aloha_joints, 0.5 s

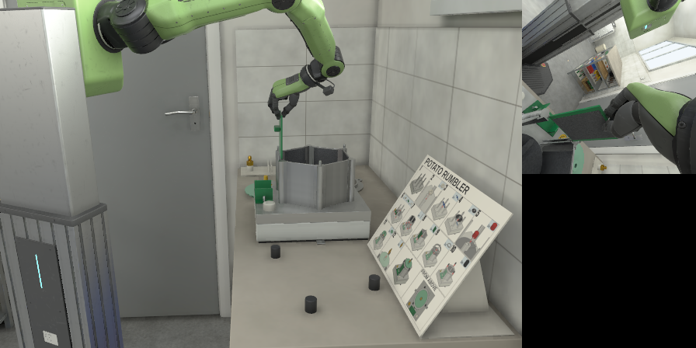R joints -45 114 83 69 12, 429 -382 1111, 43 35 -83, -45 88 14, 0, tips 15 41 124, 24 53 126, 6 54 125, -10 43 56. Torso joints 824. Base. Camera -870 -908 1360, 87 40 -30, 41 -91 -2
[-0.782, 1.993, 1.451, 1.209, 0.201, 0.00, 0.015, 0.041, 0.124, 0.024, 0.053, 0.126, 0.006, 0.054, 0.125, -0.010, 0.043, 0.056, 0.824, 0.000, 0.000, 0.000]

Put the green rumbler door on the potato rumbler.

[-0.775, 1.979, 1.459, 1.207, 0.177, 0.00, 0.028, 0.091, 0.085, 0.015, 0.022, 0.107, 0.003, 0.024, 0.103, -0.010, 0.043, 0.056, 0.824, 0.000, 0.000, 0.000]
